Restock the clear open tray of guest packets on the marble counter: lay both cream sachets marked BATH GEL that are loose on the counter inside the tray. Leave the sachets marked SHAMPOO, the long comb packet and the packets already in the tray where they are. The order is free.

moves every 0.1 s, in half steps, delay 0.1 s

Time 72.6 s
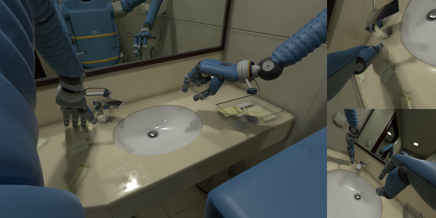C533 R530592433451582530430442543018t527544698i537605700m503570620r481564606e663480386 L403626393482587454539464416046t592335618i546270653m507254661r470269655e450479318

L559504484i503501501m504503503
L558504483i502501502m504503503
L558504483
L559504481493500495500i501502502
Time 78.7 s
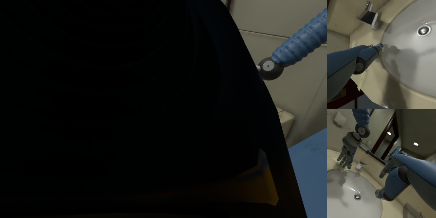C533 R530592433451582530430442543033t526534698i537616700m502570619r481564606e663479387 L460625384513586450583463458045t592335618i547272654m508255662r470269655e491474326

R460512481501484504500 L488430484496500495500i500499499e416470474
R434526471502472506500 L468416466499504496500e412450460
R412538463502462509500 L451408444499508496500e419434446
R397544457503456513500 L433410425499512496500e429424436
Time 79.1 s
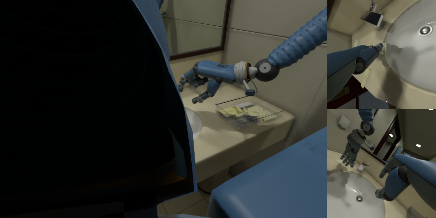C533 R525594431448581526428442538033t526534698i537616700m502570619r481564606e661483389 L458617382515585449583461459045t592335618i547272655m508255663r470269655e481468322

R390546454503454513500 L423414413499514496500e437424430
R388546456502452516500e419604549 L420418405498514497500e440428427
R387548457502452516500 L419422404499514498500e447432427
R384552454502452516500 L418422402497514500500e457436427
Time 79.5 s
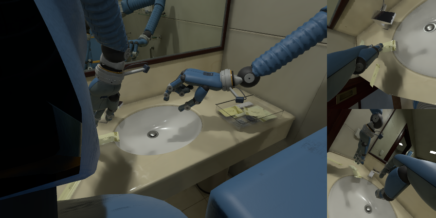C533 R508601425439578514424437519033t526534698i537616700m502570619r481564606e655498396 L447604370512585449579460453045t592335618i547272654m508255663r470269655e472453310

R380558452501454514500 L417424405497514500500e460440427
R379564450501458512500 L425432414497512500500
R380572455500464510500 L436442426497510500500
R382580461501474507500 L454456445497508500500
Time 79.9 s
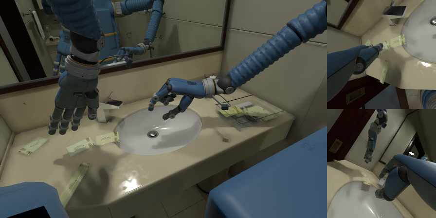C533 R490609418432573498427432499033t526534698i537616700m502570619r481564606e633507402 L434593356508585448575460447045t592335618i547272654m508255663r470269655e466441296

R387586467501484504500 L468468459
R402582473e387598492 L483478475e483504495
R420572479 L492488486496502501500e482510504
R443554486 Le486514511
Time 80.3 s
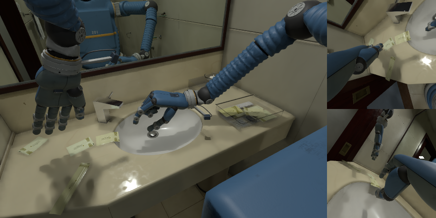C533 R472622412431571488430429489033t526534698i537616700m502570619r481564606e609519402 L428587349507585448573460444045t592335618i547272654m508255663r470269655e463436289

R461538493
R478520495
hold
R499500498501502502500
